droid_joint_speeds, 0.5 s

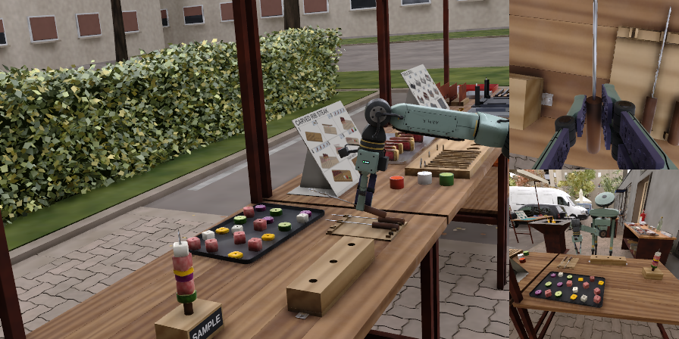R joints 61 106 -79 84 -72 90 13, 792 -132 930, 17 13 -98, 23 -97 -8, 17. Torso joints 561. Base. Camera 71 1264 1437, 59 -77 -24, -80 -59 -9

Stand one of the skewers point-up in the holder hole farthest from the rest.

[0.18, -0.13, 0.26, 0.76, -0.16, -0.60, 0.35, 1.00, 0.000, 0.000, 0.000, 0.000]
